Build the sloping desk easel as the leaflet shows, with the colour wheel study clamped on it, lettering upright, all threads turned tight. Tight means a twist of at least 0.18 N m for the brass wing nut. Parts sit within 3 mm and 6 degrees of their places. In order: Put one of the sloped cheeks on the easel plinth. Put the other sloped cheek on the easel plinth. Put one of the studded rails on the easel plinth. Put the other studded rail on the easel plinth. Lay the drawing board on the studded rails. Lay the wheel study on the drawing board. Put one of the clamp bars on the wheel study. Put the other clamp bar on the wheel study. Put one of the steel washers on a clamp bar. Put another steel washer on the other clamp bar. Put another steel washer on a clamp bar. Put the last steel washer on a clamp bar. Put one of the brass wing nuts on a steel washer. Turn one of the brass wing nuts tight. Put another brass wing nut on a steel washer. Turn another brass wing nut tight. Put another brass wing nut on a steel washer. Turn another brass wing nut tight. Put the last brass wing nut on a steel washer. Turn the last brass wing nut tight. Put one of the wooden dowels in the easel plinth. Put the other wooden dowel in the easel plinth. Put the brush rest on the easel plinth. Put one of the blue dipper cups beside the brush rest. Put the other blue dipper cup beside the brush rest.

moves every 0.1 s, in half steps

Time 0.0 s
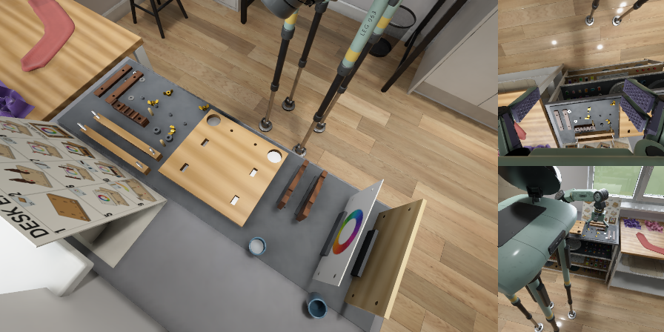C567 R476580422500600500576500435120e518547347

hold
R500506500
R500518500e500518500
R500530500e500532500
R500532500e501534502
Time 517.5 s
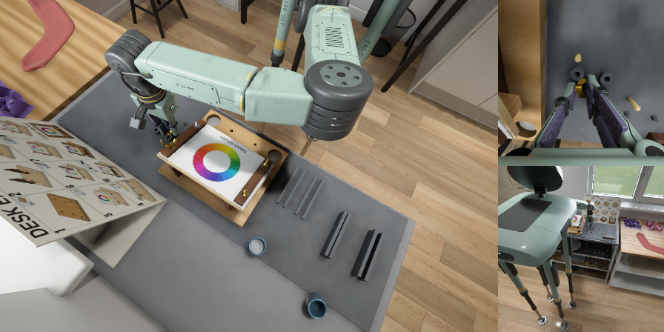C567 R451640335500600500408500539016e536569306

R509468508
R520466521
R540480544
R558496561500500500500
R561508564
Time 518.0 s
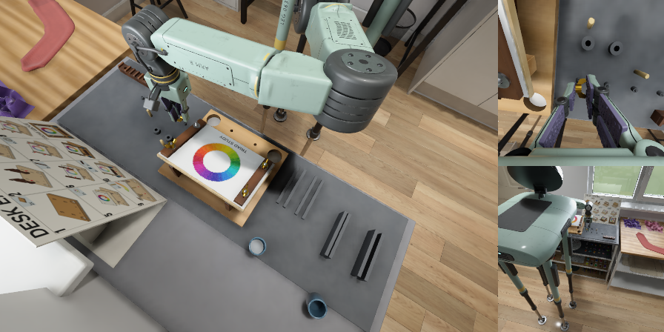C567 R461635345500600499408500539016e542564307

R554514556
R535520537e511512496
R516526518e503516495
R504524505
R501518502
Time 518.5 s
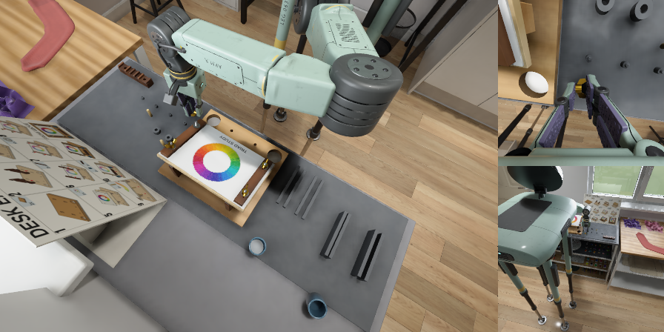C567 R467640352500600500408500538016e544566306

R500510500
hold
hold
hold
R500500500500500500510
hold
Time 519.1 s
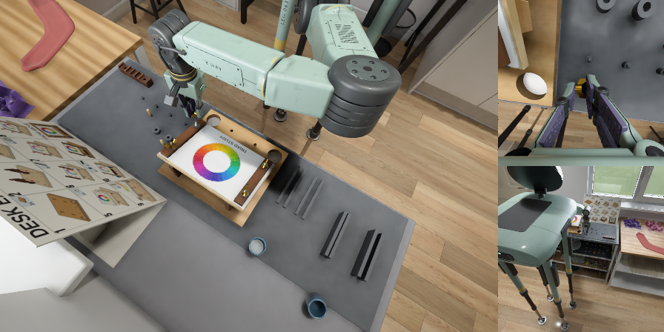C567 R467641352500600500408500539017e544566306

hold
hold
hold
hold
R500482500500500500516
R500468500500504500500
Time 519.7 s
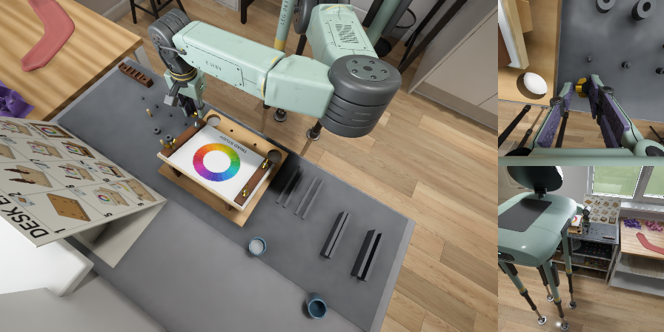C567 R467640352500600500408500539027e544566306

R500472500500518500500
R500486500500534500500
R500492500500542500500
R500494500500544500500
R500496500500544500500
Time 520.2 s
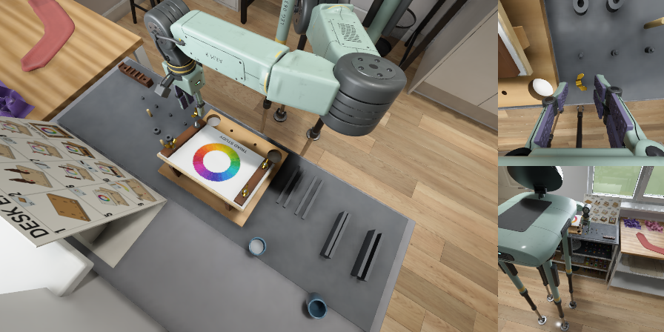C567 R467635352500600500423500563042e545566306

R497496499500544500500
R498494501500544500500
R500494500500544500500
R500496500500546500500
R500496500500544500500e497518497
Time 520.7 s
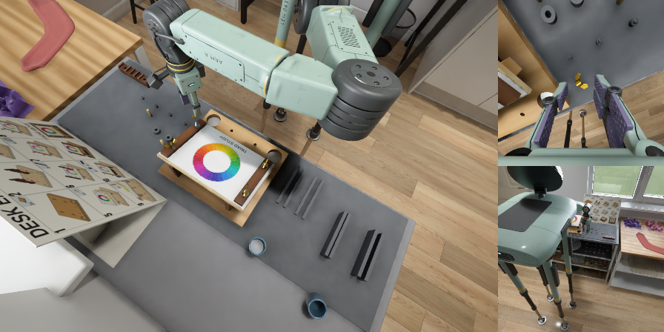C567 R467634352500600500454500589042e545568306

R498494501500544500500
R498494501500544500500
R498494501500544500500
R498494501500544500500
R498492501500550500500
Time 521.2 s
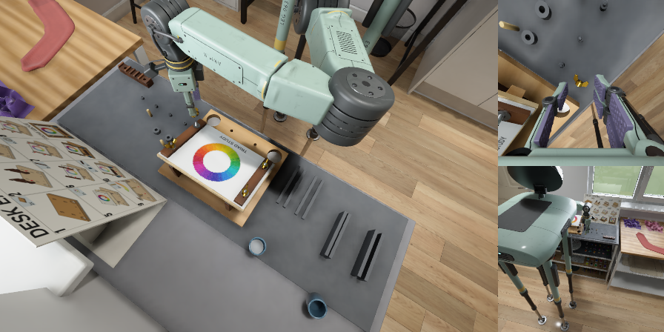C567 R467632352500600500493500600042e544571305

R496488501500556500500
R491484503500560500500
R487486504500554500500
R491504503500536500500
R498522501
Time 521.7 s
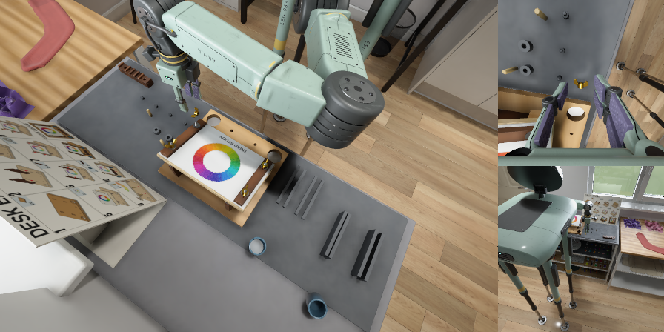C567 R464630352500600500538500593042e542574305

R500522500
hold
hold
hold
R500518500
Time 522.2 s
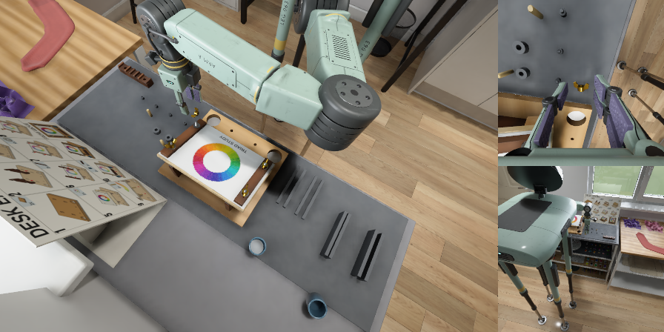C567 R464633352500600500538500592042e541575305

R500536500
R501544502
R503538501
R500522500
R500508500
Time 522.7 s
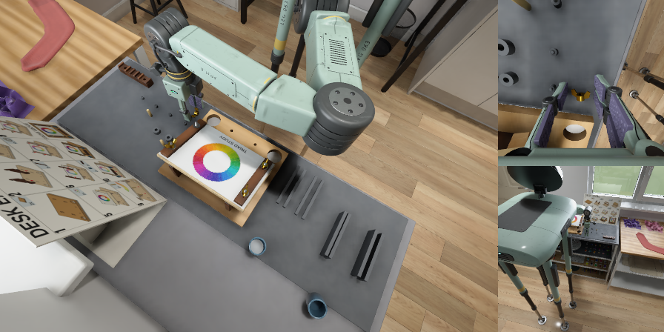C567 R465641352500600500538500592042e541579304

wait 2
R500504500500500500490
R500504500500500500490
R500504500500500500490
R500504500500500500490
hold
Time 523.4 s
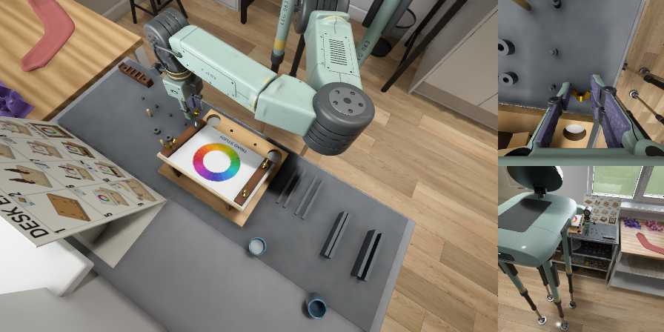C567 R465641353500600500538500592031e541579304

hold
R499500498
R499490498
R500486500
hold
R500498500
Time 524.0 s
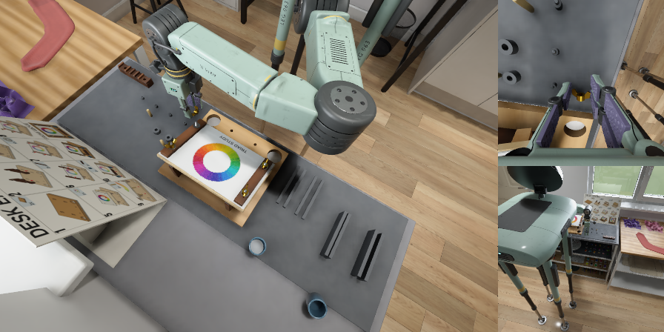C567 R465639353500600500538500592030e541578304

hold
hold
R494482494496492506500
R485466486492482513500e509480503
R474466473486472521500e517482501
R461476460482464529500
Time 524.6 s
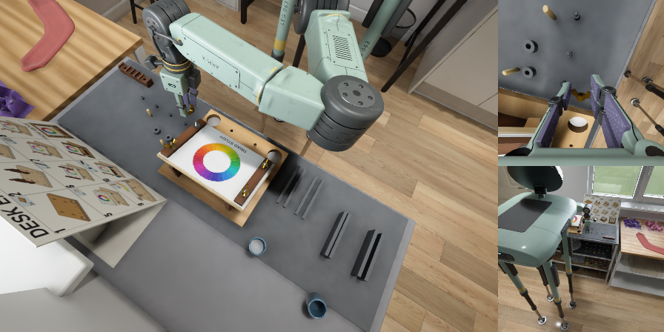C567 R462634350492599494527508596030e543575305

R455484454482460535500
R458490457485460539500
R461494458488460540500
R461498460489462542500
R462500462491462543500
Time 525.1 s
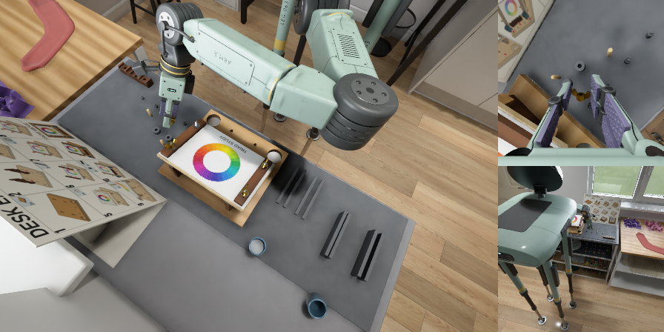C567 R451632338465590473486523596030e548574304

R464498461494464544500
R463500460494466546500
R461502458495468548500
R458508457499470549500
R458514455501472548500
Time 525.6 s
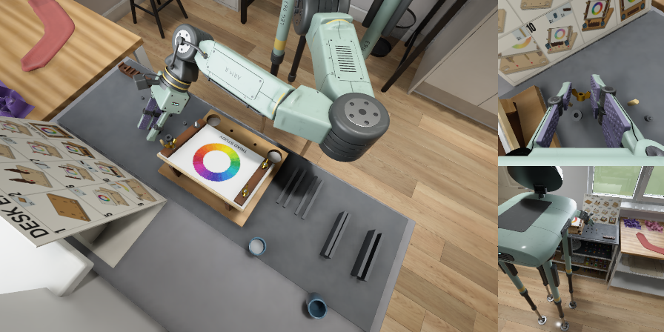C567 R441632327443569456450513586030e550585303

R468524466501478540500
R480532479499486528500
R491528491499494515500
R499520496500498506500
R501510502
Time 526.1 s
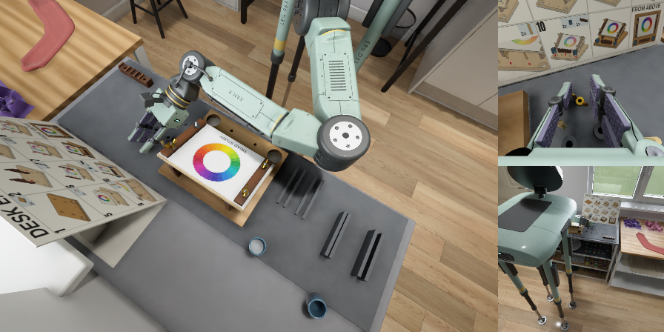C567 R436638322434556449439500579030e551599303

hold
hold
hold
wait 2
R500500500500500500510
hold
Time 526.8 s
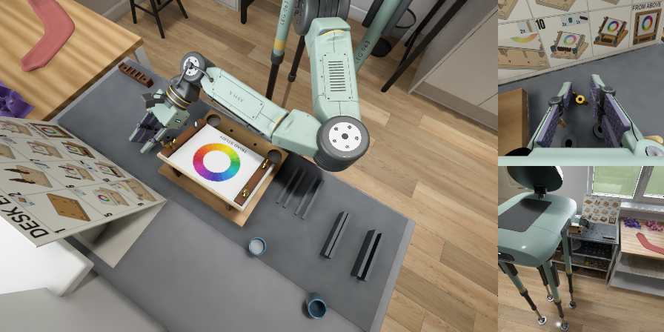C567 R436639322434556449439500579030e551600304

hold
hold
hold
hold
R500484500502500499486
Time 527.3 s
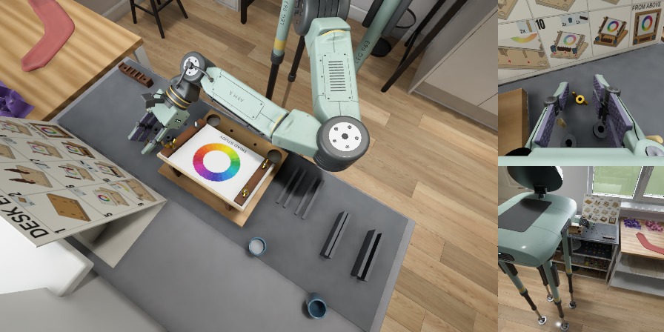C567 R436638322434556449439500579039e551600304

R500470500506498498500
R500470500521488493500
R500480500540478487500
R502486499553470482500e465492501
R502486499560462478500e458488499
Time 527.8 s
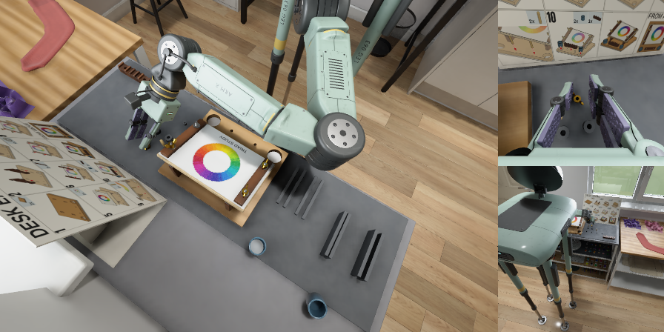C567 R436632322449576460426484565025e547597303

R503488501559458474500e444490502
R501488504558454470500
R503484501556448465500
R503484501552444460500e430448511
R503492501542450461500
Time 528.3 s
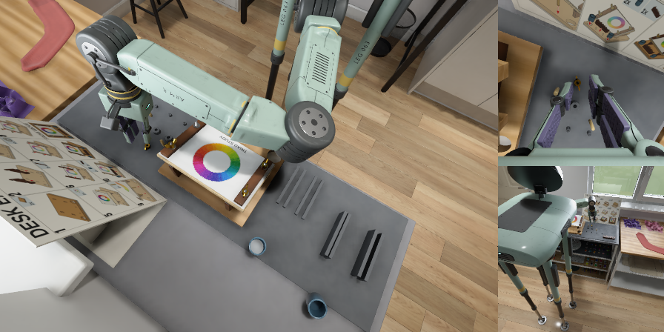C567 R437628322488599490402489517026e531592305

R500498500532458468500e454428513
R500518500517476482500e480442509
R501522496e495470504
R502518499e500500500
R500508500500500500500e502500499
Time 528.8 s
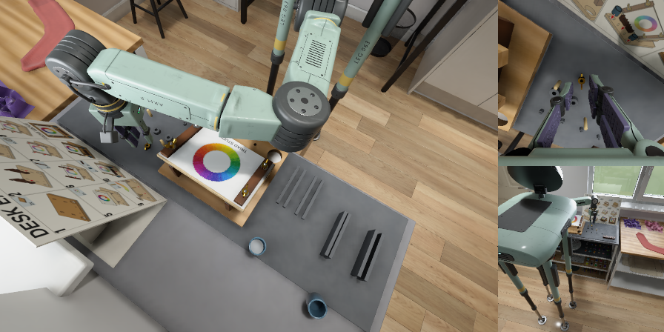C567 R437632322500600500400500501025e525582307

hold
hold
R500518500
R500536500
R500544500500502500500
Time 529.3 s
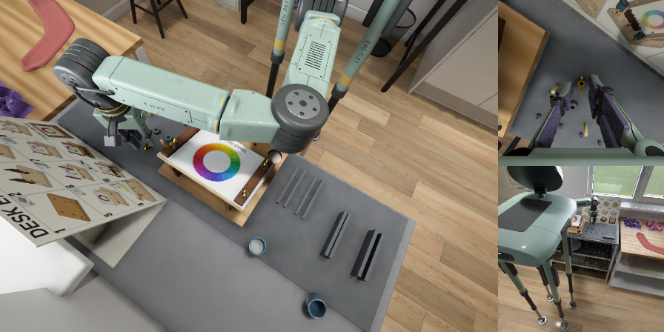C567 R437637323500600500400500501025e525583306

R500538500
R500524500
hold
hold
R500498500500500500474
hold
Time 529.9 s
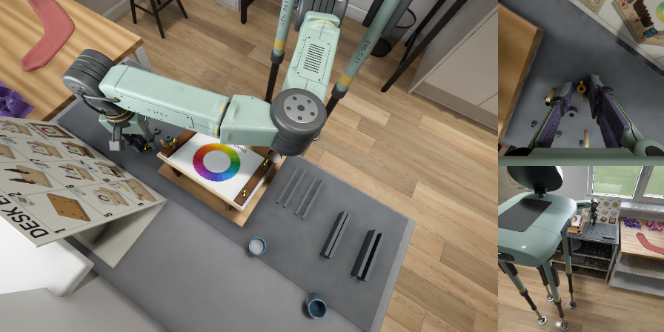C567 R437641323500600500400500502025e525586306

hold
hold
hold
hold
hold
